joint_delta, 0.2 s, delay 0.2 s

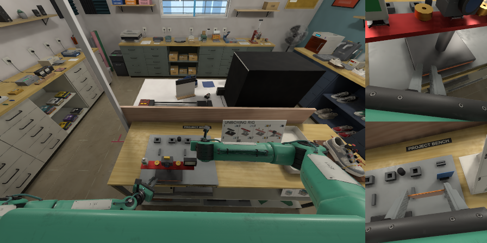R joints 56 34 -91 119 13 -86 -89, 532 -88 237, 67 0 -74, -1 -100 0, 68. L joints 20 54 -92 114 -47 -48 -82, 370 177 70, 75 -35 -56, -43 -90 -1, 14. Torso joints 919. Base. Head 1 47. Camera 134 2 849, 68 1 -73, 2 -100 0

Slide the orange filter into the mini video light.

R486443490606486341543490 B500500500 E500500
